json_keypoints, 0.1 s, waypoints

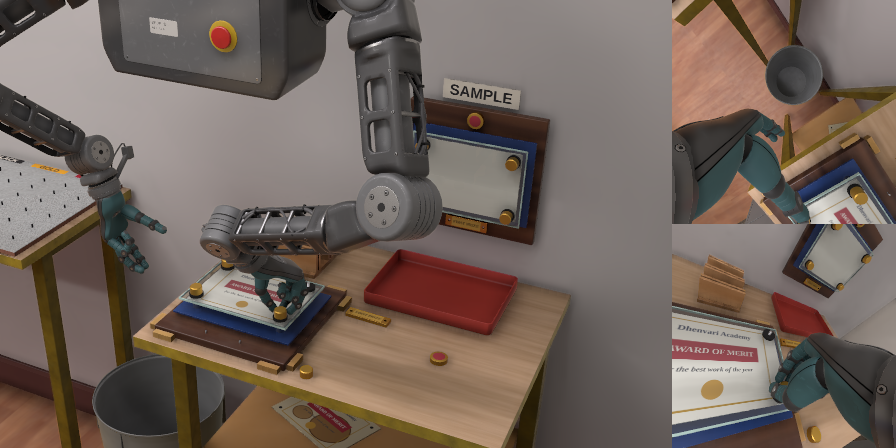R 34 -80 75, 0 0 -100, 82 -57 0, 7, tips 26 40 121, 23 59 124, 5 65 125, -10 43 55. L 89 241 94, 0 -87 -50, 0 -50 87, 96, tips 15 12 123, 24 -106 124, 6 -106 125, -10 -41 66. Base. Camera -1231 -764 1025, 80 36 -47, 42 -91 1
{"right": {"points": [34.0, -79.3, 194.7, 23.0, -71.7, 74.7, 45.2, -87.3, 74.7], "thumb": [25.9, 40.0, 121.2], "index": [23.4, 59.0, 124.1], "middle": [5.3, 65.2, 125.2], "ring": [-9.8, 43.1, 55.3]}, "left": {"points": [89.9, 345.2, 154.2, 89.3, 212.3, 144.3, 89.4, 270.4, 43.9], "thumb": [14.8, 12.1, 123.0], "index": [24.0, -106.1, 124.1], "middle": [6.5, -105.9, 125.1], "ring": [-9.9, -40.7, 65.5]}, "base": [0.0, 0.0, 0.000]}

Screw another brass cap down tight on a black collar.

{"right": {"points": [32.1, -79.6, 194.8, 10.4, -65.1, 74.9, 52.7, -93.8, 74.7], "thumb": [17.3, 22.3, 123.7], "index": [23.9, 68.2, 124.7], "middle": [5.8, 73.1, 125.2], "ring": [-9.8, 41.6, 59.8]}, "left": {"points": [88.5, 344.2, 154.3, 87.9, 211.3, 144.5, 87.9, 269.3, 44.1], "index": [24.0, -106.3, 124.6], "middle": [6.4, -106.0, 124.7], "ring": [-9.9, -40.5, 65.0]}, "base": [0.1, -0.2, 0.001]}
